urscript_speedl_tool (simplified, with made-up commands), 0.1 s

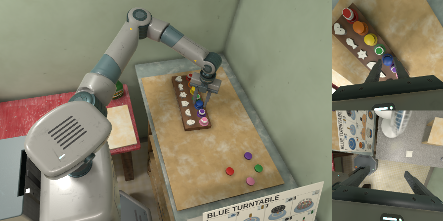R 218 548 -144, 0 100 0, 24 0 -97, 128. L 227 959 756, -1 100 0, 94 0 -34, 43. Base. Camera 1888, 5 81 59, 100 -6 0

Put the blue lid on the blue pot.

right: speedl(in_tool([0.004, 0.000, 0.001, 0.00, 0.00, 0.00]), a=5)
right: rq_move(0)
left: speedl(in_tool([0.000, -0.001, -0.025, 0.00, 0.00, 0.00]), a=5)
left: rq_move(158)
set_base([0.000, 0.000, 0.00])
